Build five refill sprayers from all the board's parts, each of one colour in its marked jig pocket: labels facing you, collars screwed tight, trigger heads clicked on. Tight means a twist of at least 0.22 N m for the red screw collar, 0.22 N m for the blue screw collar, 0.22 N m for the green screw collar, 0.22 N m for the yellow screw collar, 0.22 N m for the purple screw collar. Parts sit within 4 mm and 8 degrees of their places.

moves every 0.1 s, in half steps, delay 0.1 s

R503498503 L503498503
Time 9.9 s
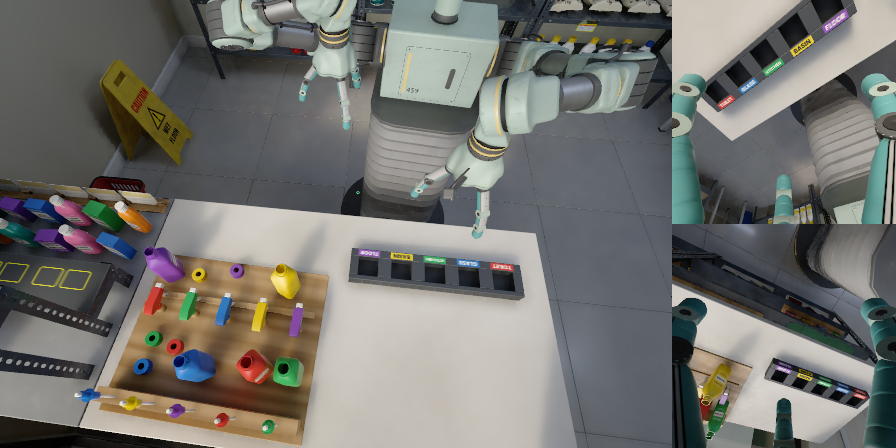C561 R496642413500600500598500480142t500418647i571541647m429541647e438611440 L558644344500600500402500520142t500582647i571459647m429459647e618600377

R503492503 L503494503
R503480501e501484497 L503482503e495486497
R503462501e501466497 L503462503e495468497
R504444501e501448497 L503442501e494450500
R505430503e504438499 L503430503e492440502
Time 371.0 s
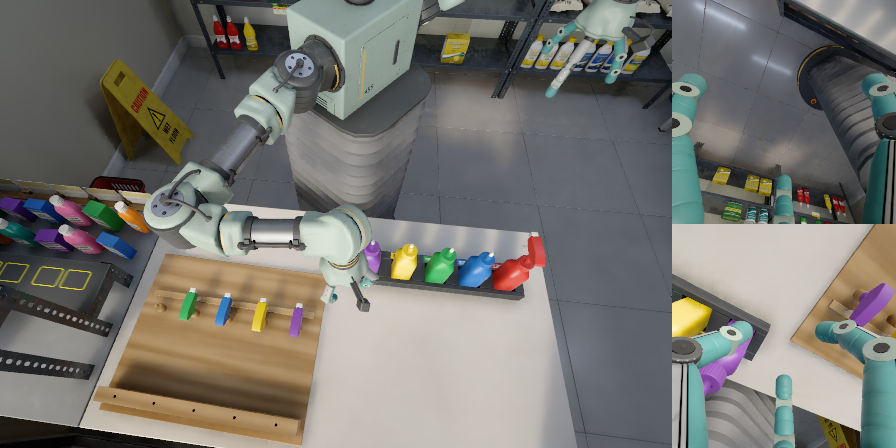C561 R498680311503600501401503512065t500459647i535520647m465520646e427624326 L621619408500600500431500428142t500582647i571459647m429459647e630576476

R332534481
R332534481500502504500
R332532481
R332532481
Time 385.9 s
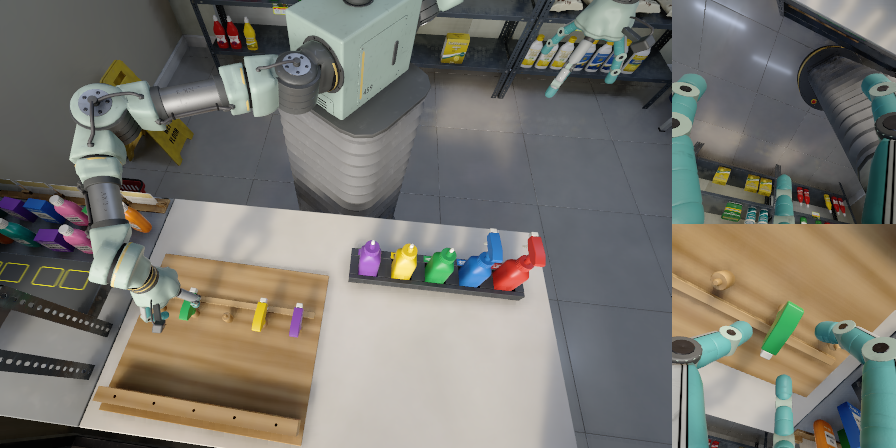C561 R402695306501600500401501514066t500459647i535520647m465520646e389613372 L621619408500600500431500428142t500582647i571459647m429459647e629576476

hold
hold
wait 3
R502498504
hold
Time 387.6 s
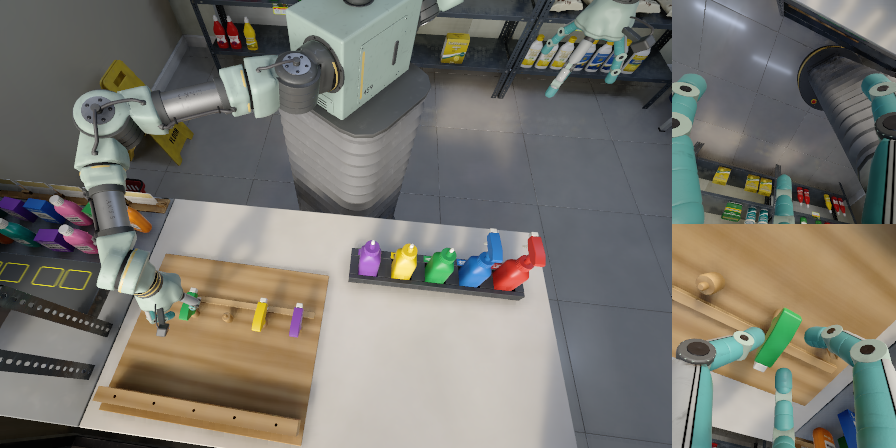C561 R401702305500600500401500514041t500472647i525514647m474515646e390616369 L621619408500600500431500428142t500582647i571459647m429459647e629576476

R498514504t500506500i495497500m504498500
R498508504t500506497i496496497m503498498
Rt500514494i490492494m508494495
Rt500519490i483487489m516488490
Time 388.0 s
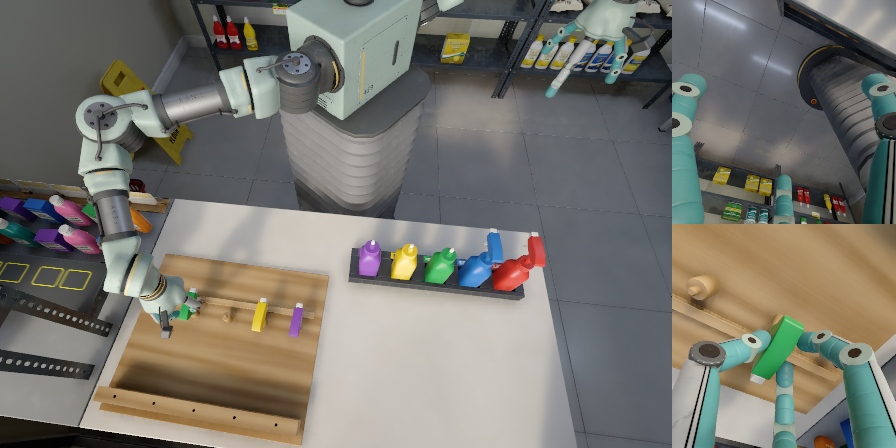C561 R402705305500600500401500514028t500478648i517512647m481512647e390617368 L621620408500600500431500428142t500582647i571459647m429459647e629576476

Rt500520490i483486489m516488490
Ri485486490m514488491
R498500504t500518492i488486491m511488493
Ri488485491m510487493
hold
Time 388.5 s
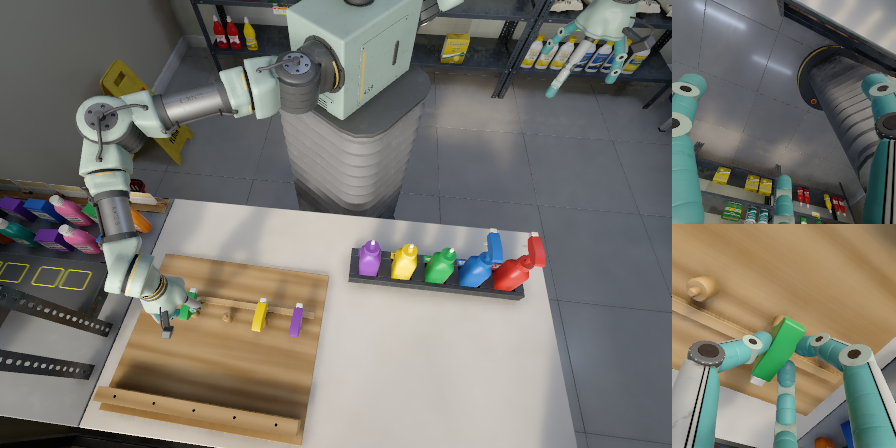C561 R402706305500600500401500514022t500479646i514511645m486511644e390617368 L621620408500600500431500428142t500582647i571459647m429459647e629576476

hold
Rt500518491i489484491m509486493
hold
hold
R498466504t500519491i490484492m508487494e498492506
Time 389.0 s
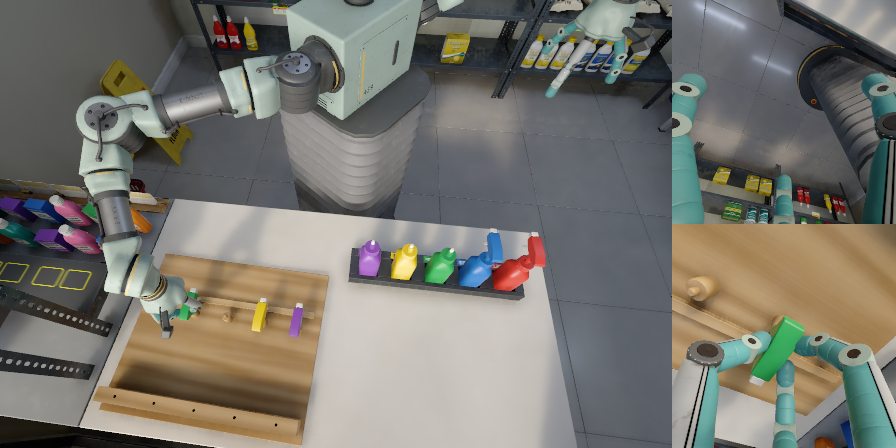C561 R402706305500600500401500514022t500478646i514510645m485510644e390617368 L621619408500600500431500428142t500582647i571459647m429459647e629576476

R506432504e496480514
R536402511
R574392517500498500500i491484492m507487494
R616402524500498498500
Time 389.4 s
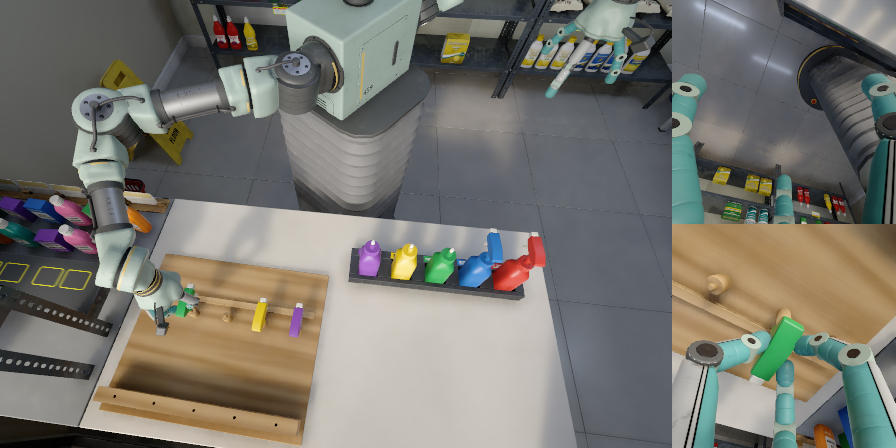C561 R404696305500600500401500514022t500478647i514510645m485510644e390615370 L621619407500600500431500428142t500582647i571459647m429459647e629576476

R642416528e508476486
R656430528t500520490i492484492m506486494e512492470
R660436530500500498500
R660438531i493484493m505486495
